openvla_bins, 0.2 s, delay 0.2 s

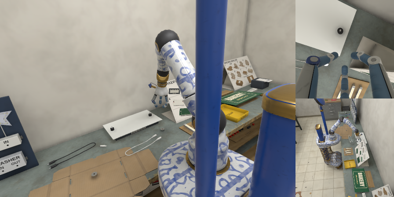R 85 41 1115, -3 83 56, 92 -20 34, 38, tips 0 -28 146, 23 13 146, -23 13 146. Base. Camera 594, -10 -93 -36

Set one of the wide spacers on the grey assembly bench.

110 136 148 108 69 89 69 128 128 128 128 128 128 128 128 128 128 128 128
